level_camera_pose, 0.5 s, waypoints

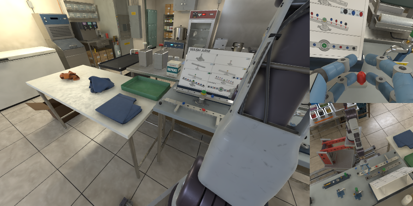R 507 360 569, 55 44 71, 83 -20 -52, 12, tips 18 -14 146, 18 14 146, -18 15 147, -18 -16 147. Base. Head -31 37. Camera 1388, 0 60 80, 100 0 0
R627590392555544571583480448012t500500500i500500500m500500500r500500500 B500500500 E500500

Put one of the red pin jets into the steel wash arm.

R612590404550504586586498450012m500497499r500503499
